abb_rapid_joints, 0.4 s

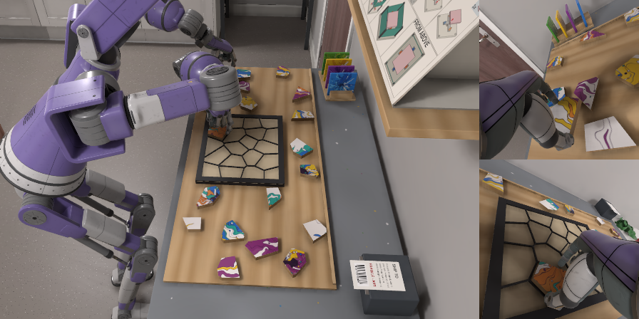R joints 129 0 -108 110 77 -106 158, 410 34 47, 1 -1 -100, 66 -75 2, 34, tips 15 13 124, 15 80 125, 6 44 63, -10 43 55. L joints 103 85 -80 126 53 -64 60, 473 337 69, 0 0 -100, -98 -17 0, 36, tips 15 -12 124, 15 -83 125, 6 -44 67, -10 -40 60. Torso joints 361. Base. Camera 247 -1088 986, 14 71 -69, 98 -20 0
T_ROB_R: MoveAbsJ [128.6,-0.5,-107.8,109.8,76.9,-106.1,158.2], vmax, fine, tool0;
T_ROB_R: g_MoveTo 34.5;
T_ROB_R: Set_thumb [15.1,12.7,124.2];
T_ROB_R: Set_index [15.1,79.9,125.4];
T_ROB_R: Set_middle [6.3,44.5,63.1];
T_ROB_R: Set_ring [-10.0,43.2,55.3];
T_ROB_L: MoveAbsJ [103.4,84.8,-79.5,126.0,52.8,-63.7,60.3], vmax, fine, tool0;
T_ROB_L: g_MoveTo 35.8;
T_ROB_L: Set_thumb [15.2,-12.3,124.4];
T_ROB_L: Set_index [15.3,-82.6,125.3];
T_ROB_L: Set_middle [6.1,-43.7,67.5];
T_ROB_L: Set_ring [-10.2,-40.3,59.7];
Set_torso [361.4];
Set_base [0.0,0.0,0.0];

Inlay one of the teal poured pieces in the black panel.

T_ROB_R: MoveAbsJ [135.3,11.7,-110.4,126.6,64.8,-95.4,138.2], vmax, fine, tool0;
T_ROB_R: g_MoveTo 53.5;
T_ROB_R: Set_thumb [15.1,0.0,124.2];
T_ROB_R: Set_index [15.1,93.9,125.5];
T_ROB_R: Set_middle [6.3,43.2,72.7];
T_ROB_R: Set_ring [-10.0,41.2,63.3];
T_ROB_L: MoveAbsJ [108.4,72.4,-83.0,126.8,56.8,-61.5,48.5], vmax, fine, tool0;
T_ROB_L: g_MoveTo 20.8;
T_ROB_L: Set_thumb [16.1,-24.2,123.3];
T_ROB_L: Set_index [16.2,-71.1,124.4];
T_ROB_L: Set_middle [6.1,-43.7,64.0];
T_ROB_L: Set_ring [-10.2,-41.4,57.1];
Set_base [0.0,0.2,0.0];
